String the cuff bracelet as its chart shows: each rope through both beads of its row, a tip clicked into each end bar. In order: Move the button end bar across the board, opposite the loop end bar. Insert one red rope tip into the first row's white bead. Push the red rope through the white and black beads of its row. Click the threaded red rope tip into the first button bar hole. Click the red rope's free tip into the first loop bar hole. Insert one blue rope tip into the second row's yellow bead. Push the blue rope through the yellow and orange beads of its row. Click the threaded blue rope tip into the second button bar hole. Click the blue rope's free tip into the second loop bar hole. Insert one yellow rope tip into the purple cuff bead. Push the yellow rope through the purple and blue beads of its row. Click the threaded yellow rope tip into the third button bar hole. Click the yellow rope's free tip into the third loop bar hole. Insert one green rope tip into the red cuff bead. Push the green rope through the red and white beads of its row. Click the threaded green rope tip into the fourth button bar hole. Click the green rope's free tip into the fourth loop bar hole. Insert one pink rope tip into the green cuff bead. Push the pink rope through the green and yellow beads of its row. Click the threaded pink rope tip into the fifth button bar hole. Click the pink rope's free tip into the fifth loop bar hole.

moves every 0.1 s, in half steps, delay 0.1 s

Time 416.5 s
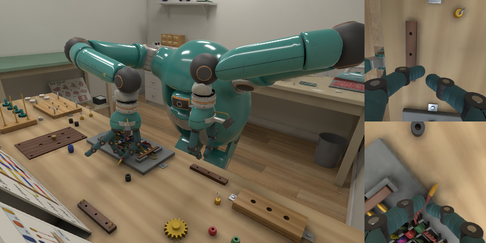C524 R458599403490599497406489468048t500491645i512604628m488508647e410531456 L515584386504600505439506421048t500509645i512491646m488397628e586509377

R507508499500482500500
R510506499500470500500t500501500
R511504498500464500500t500501499
R514502498500462500500t500500499
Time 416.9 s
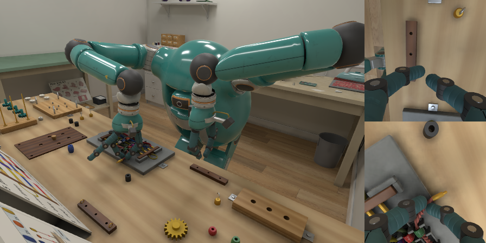C524 R460600402490599495413489451045t500494644i512604628m488508646e411532455 L515584386504600505439506421048t500509645i512491646m488397628e586509377

R516502499500462500500t500500499e503500497
R514502500500464500500t500499499e499498501
R511500500500464500500t500498501e500500500
R511500500500464500500t500498502e499500501
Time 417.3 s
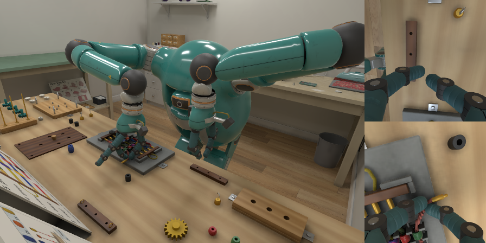C524 R463600402492599493430489429045t500493643i512604628m488507646e411532455 L515584386504600505439506421048t500509645i512491646m488397628e586510377

R511498500499470499500t500498502e499500501
R510494502501482499500t500499501e499498501
R504484502501498499500t500501499e504488499
R500478500500512500500t500501499e500486503
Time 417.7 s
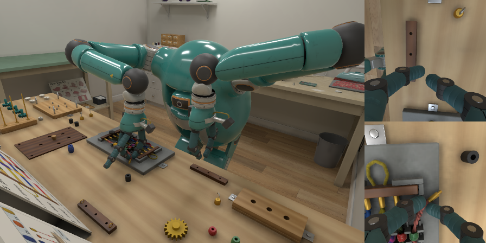C524 R465599403494599492440490420046t500492644i512604628m488508646e411531455 L515584386504600505439506421048t500509645i512491646m488397628e586509377

R497484500500512500500t500499501
hold
hold
hold
